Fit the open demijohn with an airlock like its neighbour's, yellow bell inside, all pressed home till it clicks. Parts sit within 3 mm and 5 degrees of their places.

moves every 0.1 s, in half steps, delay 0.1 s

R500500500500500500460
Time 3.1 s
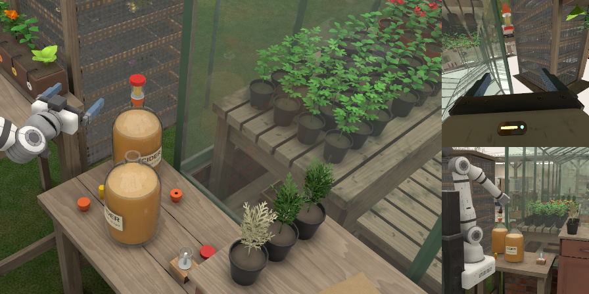C542 R432709525533507594406495533110e335656449

R509508506496498499460
R524522519492492498460
R543540534481482493464
R560556547468472489500
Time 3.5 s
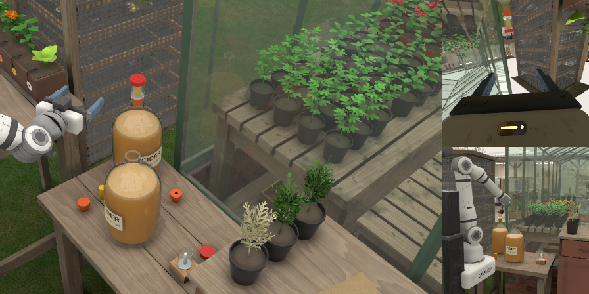C542 R434712527529511595405497530085e339655450

R565562550457466484500
R567562551453462482500
R562558547454460478500
R561556543454458478500
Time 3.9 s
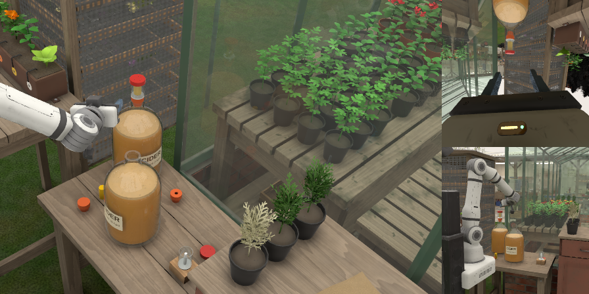C542 R447725537509536593401514504062e362655456

R556554537453460475500
R555552535453460473500
R553552533456460472500
R554554531458458470500
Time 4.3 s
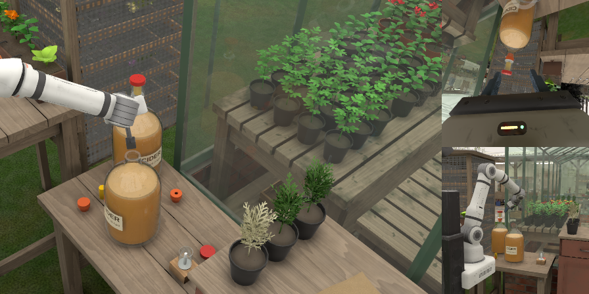C542 R459736545493564576409526469062e381660465

R555556527459458468500
R554558524459460468500
R552560522459460467500
R552562522461458467500
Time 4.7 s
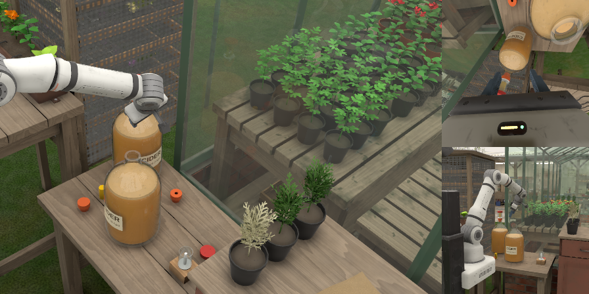C542 R470748551490585551429530436062e396668476

R553566520464458466500
R553570518464458466500
R550574515464456464500
R550578515464456464500
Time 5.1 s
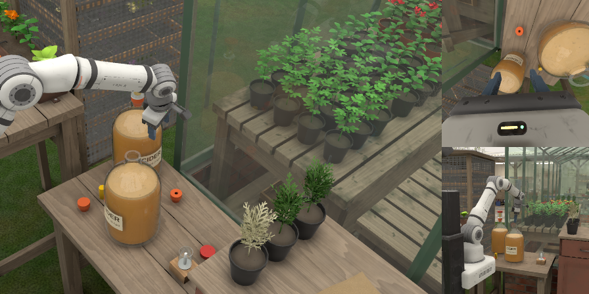C542 R481762555500597526459523412062e405678488

R550588513466458462500
R550594513468458463500
R546598512473462468500
R541598511480470474500
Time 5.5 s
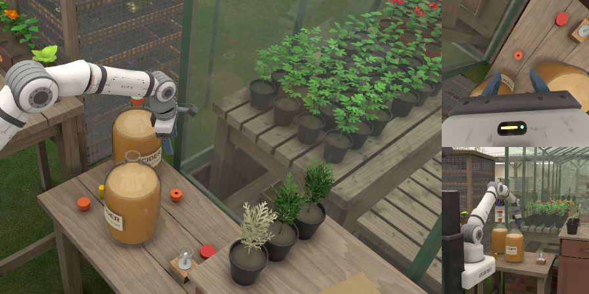C542 R491780558520598506493507401062e409688498

R530586506488482484500
R516564502
R508536500
R502516499
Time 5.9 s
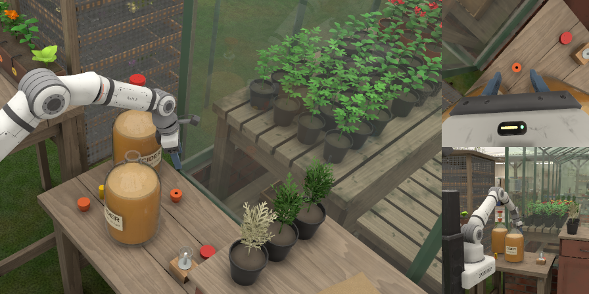C542 R496796559529596501504500400062e414697505

hold
hold
hold
R500502500
R509522498
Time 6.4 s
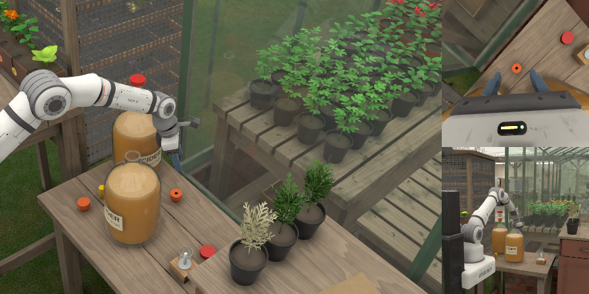C542 R496797559529596501504500400062e415698505

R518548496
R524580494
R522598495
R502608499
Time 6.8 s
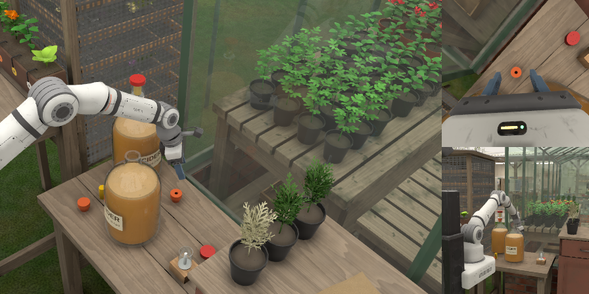C542 R500808558529596501504500400062e418704506

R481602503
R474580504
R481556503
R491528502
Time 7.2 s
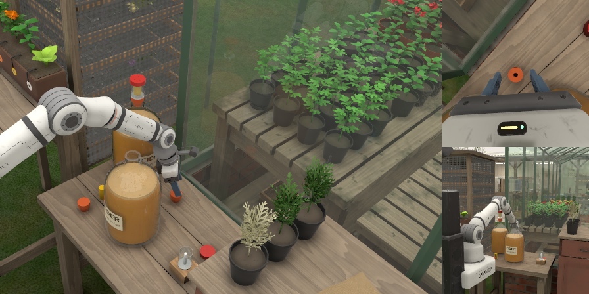C542 R497828559529596501504500400062e422715511

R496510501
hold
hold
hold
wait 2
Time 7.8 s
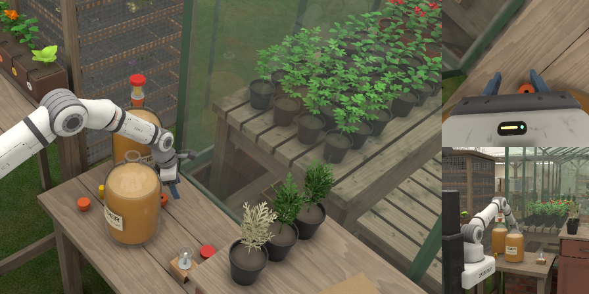C542 R496830559529596501504500400062e422715511

R521488499
R542474499
R559454495500504500500
R560442493502510501500
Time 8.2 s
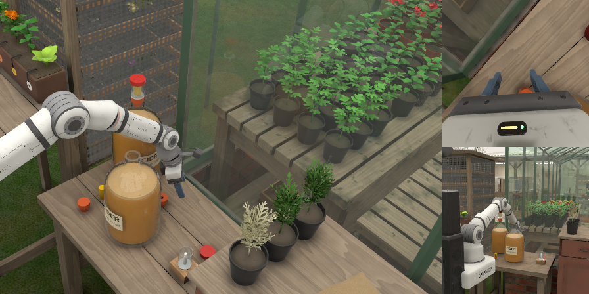C542 R503825558529596501503500400062e424717509

R543444493501522502500
R523458492503532505500
R508468494503538505500
R504470493503540505500
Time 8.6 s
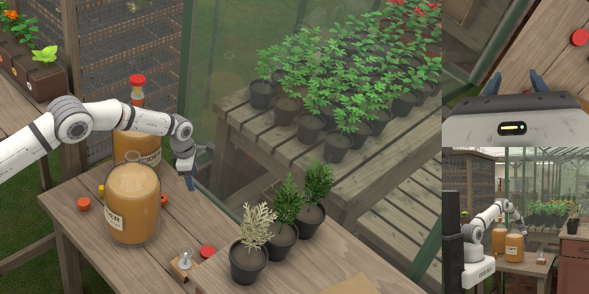C542 R509817557526596498487501401062e426718508

R498472491503540505500
R494476492503540505500
R490476491501540504500
R487478493501540504500
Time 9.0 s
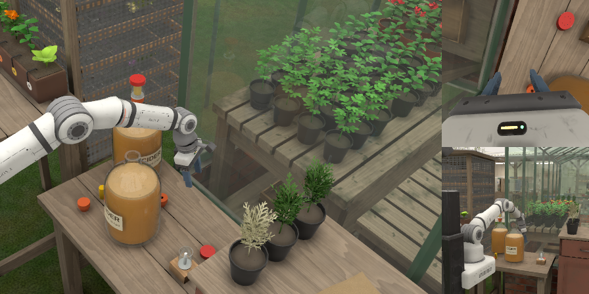C542 R509811555522597493459502409062e426718508

R483482494501540504500
R481484493501540504500
R479488494499540502500
R477492494499538502500
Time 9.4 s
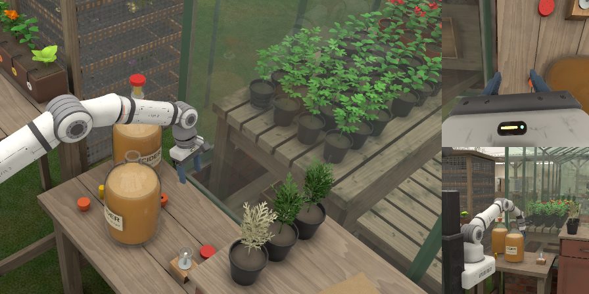C542 R505808554516598488435501424062e425718508

R475496493499538502500
R475500493499540504500
R475504493498540501500
R474508495498540501500
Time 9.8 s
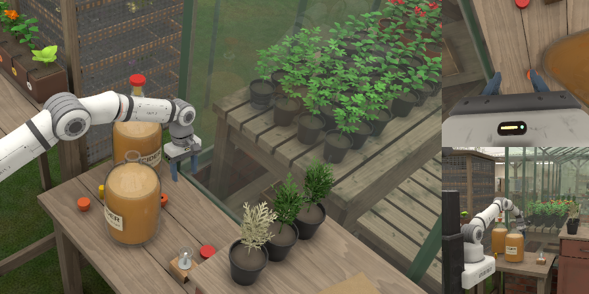C542 R500807553511598483417500445062e424716509

R476510496498540501500
R476512496496540501500
R476514498496540501500
R476516498496540499500
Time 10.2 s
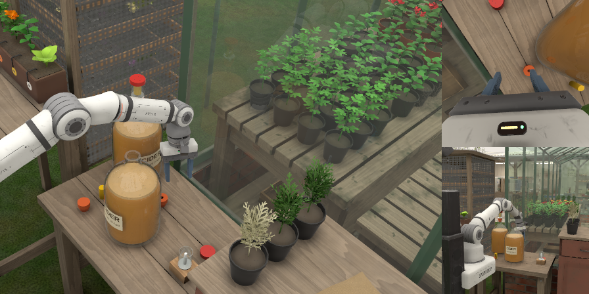C542 R496809552505598479404499470062e424717510

R478518498496538499500
R478522498494538498500
R478526498494540498500
R478532498494538498500
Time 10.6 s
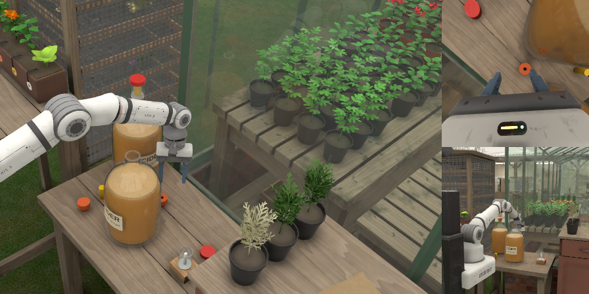C542 R491813552500597475400499498062e424719511

R471552501496526499500
R466568504498514499500
R472570505
R484552504
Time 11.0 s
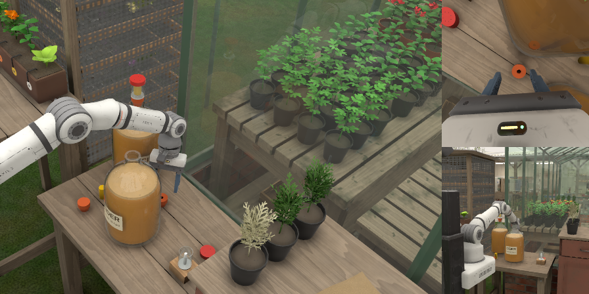C542 R485825552496596473401500514062e424724514

R493528502
hold
hold
hold
hold
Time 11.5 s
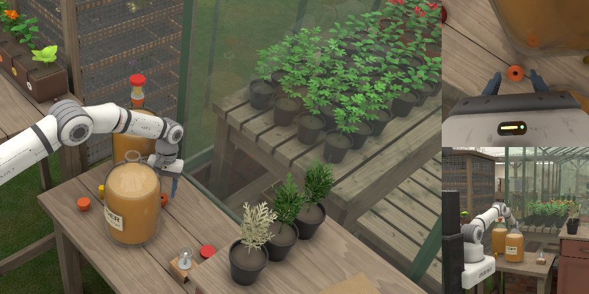C542 R484830552496596473401500514062e424727515

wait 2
R501512498
R499524498
R499528498
R500520500500500500460
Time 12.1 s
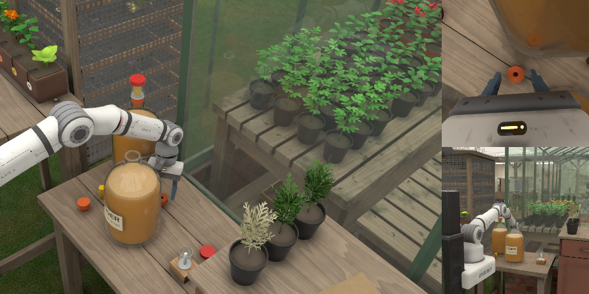C542 R484833552496596473401500514062e424728515

R500512500
hold
hold
hold
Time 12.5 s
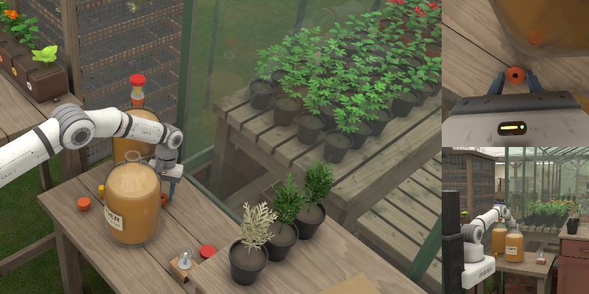C542 R484835552496596473401500514043e425730516

R500500500
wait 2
R502478499
R509452498
R519420497502494501500
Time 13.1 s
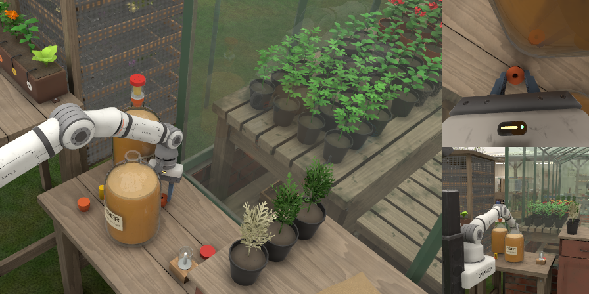C542 R484834552496596473401500514038e425729515

R528406497503486503500
R529394499507470506500
R529392501511454507500
R525394500513442507500
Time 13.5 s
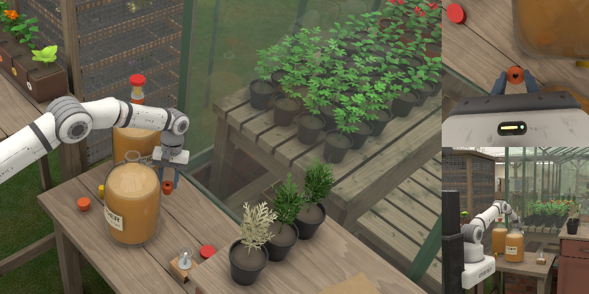C542 R489816552497597475400498504038e424721512

R519400499513438507500
R513406499513436505500
R508410500512436503500
R505412497510436503500
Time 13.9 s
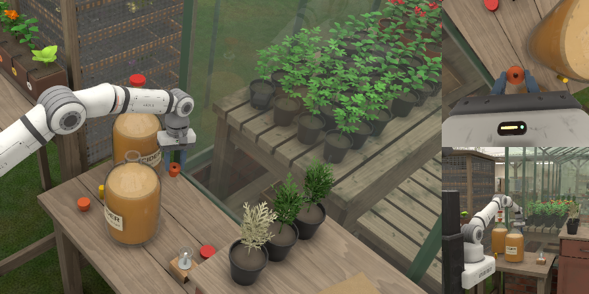C542 R493796552501599483408495462038e421709507

R501416496510436501500
R496418493509434498500
R488420489509434498500
R481422487507436496500
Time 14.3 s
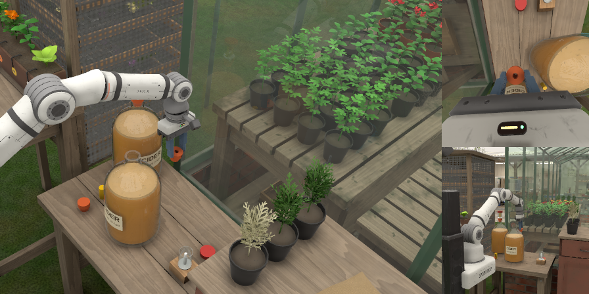C542 R493776551507600493438499421038e415694500

R475426483505436495500
R469426477504436493500
R463430474504436491500
R457436466503436488500
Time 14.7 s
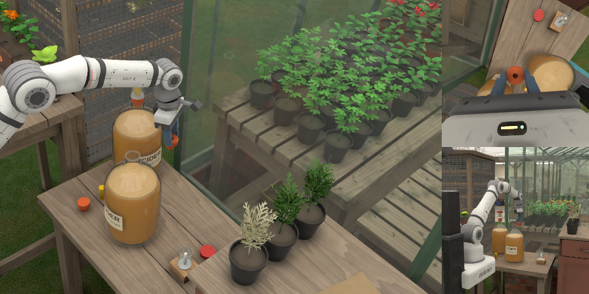C542 R489763548512599501474504404038e408684494

R449440460501436488500
R440446451499436487500
R434452445498436485500
R431464439498442485500
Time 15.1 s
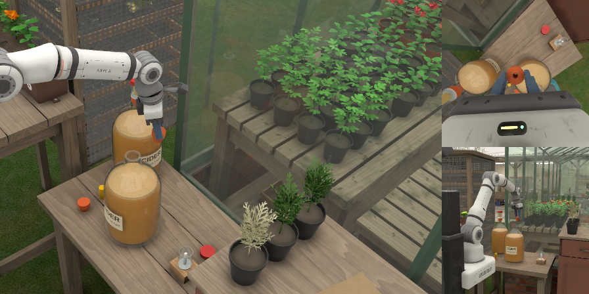C542 R479751540518598509519505402038e394669483

R434474437497450487500
R448490447498466491500
R462500463497482495500
R482506483
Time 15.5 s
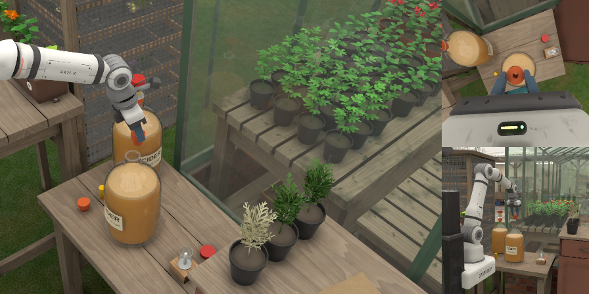C542 R466745528523596515552501414038e377660470

R493502494
hold
hold
hold
hold
